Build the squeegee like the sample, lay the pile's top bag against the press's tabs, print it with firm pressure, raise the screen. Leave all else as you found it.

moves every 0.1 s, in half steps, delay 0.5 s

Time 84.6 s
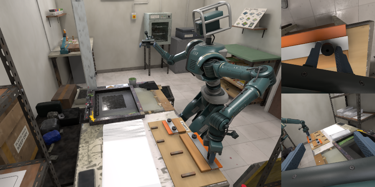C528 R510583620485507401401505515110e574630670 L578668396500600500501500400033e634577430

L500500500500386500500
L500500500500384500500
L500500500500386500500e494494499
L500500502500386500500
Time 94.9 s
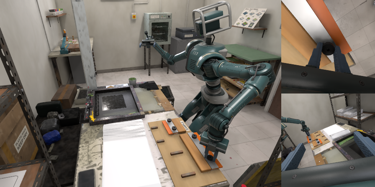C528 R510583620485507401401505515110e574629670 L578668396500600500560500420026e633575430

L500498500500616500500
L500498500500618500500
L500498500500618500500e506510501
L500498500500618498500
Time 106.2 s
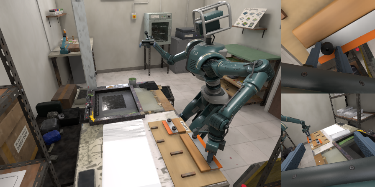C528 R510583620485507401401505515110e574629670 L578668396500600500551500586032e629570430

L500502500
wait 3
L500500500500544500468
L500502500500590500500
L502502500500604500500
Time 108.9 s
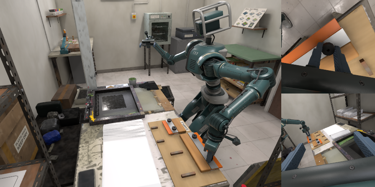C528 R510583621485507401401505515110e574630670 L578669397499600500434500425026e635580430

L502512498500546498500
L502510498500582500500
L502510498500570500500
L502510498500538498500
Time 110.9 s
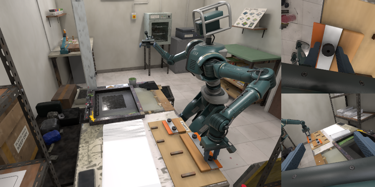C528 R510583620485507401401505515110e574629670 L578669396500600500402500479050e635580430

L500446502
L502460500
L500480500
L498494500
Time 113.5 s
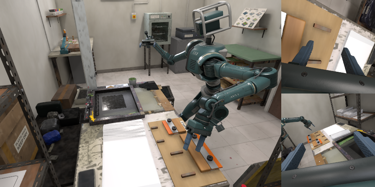C528 R510583620485507401401505515110e574629670 L543645393455580460421443475064e638581432

L419438579488538535500e481504492
L427440598490542533500e479504492
L437446612493546529500e479504492
L450456625493552525500e479506492
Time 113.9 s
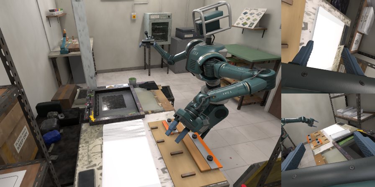C528 R510583620485507401401505515110e574629670 L522632402426556463442419492064e635581430

L465466635494556519500e479506492
L482478643495558511500e475504493
L498490645495558506500e475504493
L512506640494558497500e475506493
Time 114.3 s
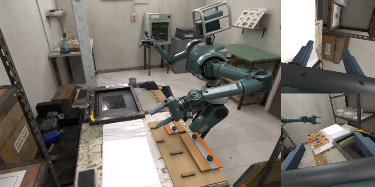C528 R510583620485507401401505515110e574629670 L506619424407533486465407513064e630582428

L528520630489558491500e477508493
L539534615485554486500e474508495
L547544602482550482500e472506495
L551554586478544477500e477506493
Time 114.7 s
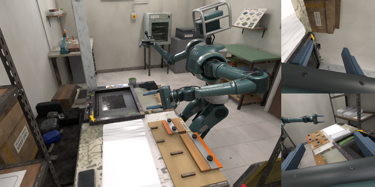C528 R510583620485507401401505515110e574629670 L502614455407524527484405527064e624583426

L553560564472538477500e474508495
L553564544468532476500e474508497
L547564525464526476500e476506495
L541562509462518478500e472508499
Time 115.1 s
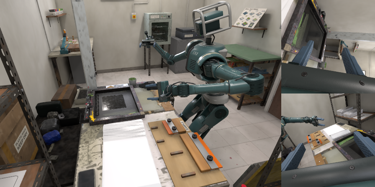C528 R510583620485507401401505515110e574630670 L508619478425534556488409540064e619584425

L533558494460512481500e476506497
L524550481459506485500e478508498
L515542472459500489500
L506532464460496494500
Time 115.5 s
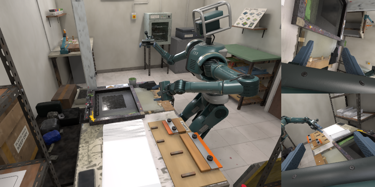C528 R510583620485507401401505515110e574630670 L522634491453563562486425565064e613586424

L499524460462492498500
L493516457464490500500
L487506456465488504500
L482498460467486508500
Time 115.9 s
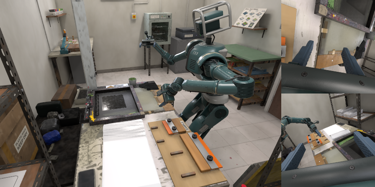C528 R510583620485507401401505515110e574629670 L527645488464582545483447583064e608587424

L482492462471486511500
L482488466474486513500
L482486468478484514500
L483484474482486514500
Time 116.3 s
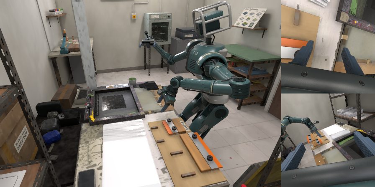C528 R510583620485507401401505515110e574629670 L526649478462592514476476594064e604588424

L484482478485488512500
L486482480487490513500
L488484483491490511500
L491486487493492509500
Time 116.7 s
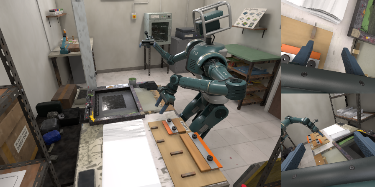C528 R510583620485507401401505515110e574629670 L522647470454588490467493594064e601589424

L493490493493494507500
L494494495
L496496498498498502500
hold
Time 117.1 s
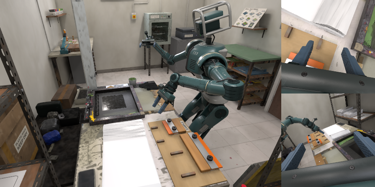C528 R510583620485507401401505515110e574629670 L519644466447582479461498592064e599590424

hold
hold
B500500496
B500499484
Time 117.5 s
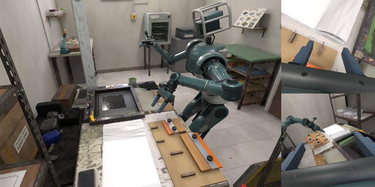C528 R510583620485507401401505515110e574629670 L517642464445579473457500590064e598590424

B500498466
B501496451
B502496443
B502496443
B501497452
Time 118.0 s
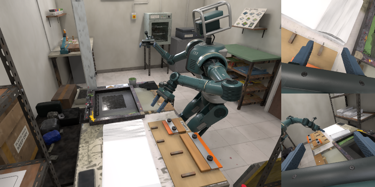C528 R511583622483507402402505517110e576629671 L516642466444579474458500591064e595590425

B500498467
B500499485
hold
hold
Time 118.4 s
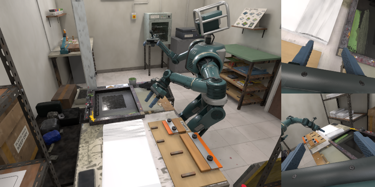C528 R521583639469507405405505531110e595629678 L503641484441579482472500596064e574591433

hold
hold
L494522497500500500496
L485548494
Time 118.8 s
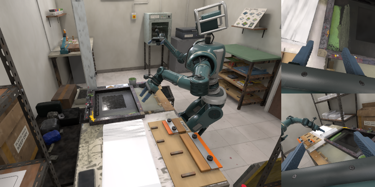C528 R528583648461507408408505539110e602629681 L498641495440579487480500598064e566591436

L477570491
L475580489500498500500
L477578489
L479570492
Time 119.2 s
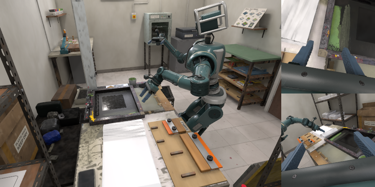C528 R528583648462507408408505539110e602629680 L497643494440579487479500598063e566591436

L479556494
L479542494
L478532496502500500500
L480526496
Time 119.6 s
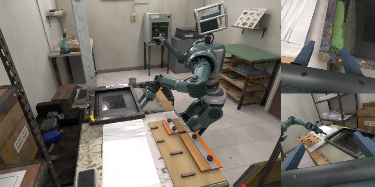C528 R528583648462507408408505539110e602629680 L493658493440579486479501598060e562594438

L488516497
hold
hold
hold
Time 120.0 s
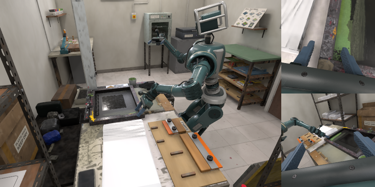C528 R528583648462507408408505539110e602629680 L487670491440579487478500598060e558598440

L500498500500500500460
L500498500500500500460
L500500500500500500460
L500500500500500500460
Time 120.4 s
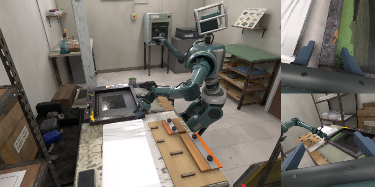C528 R528583648462507408408505539110e602629680 L486672490440579487479500598060e557599441

L500500500500500500462
hold
hold
hold
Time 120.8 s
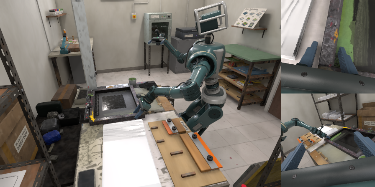C528 R528583648462507408408505539110e602629680 L486672490440579487479500598038e557599441

L498486500500502498500
L496460498503502492500
L492432497503502490500
L487420494503502490500
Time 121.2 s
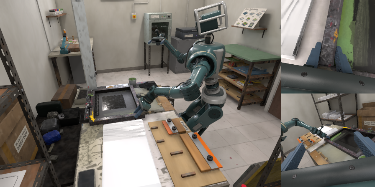C528 R528583648462507408408505539110e602629680 L486672491440579486478500598031e557599441

L481414494503502492500
L475414493503502492500
L471416491503502492500
L467416490503502492500
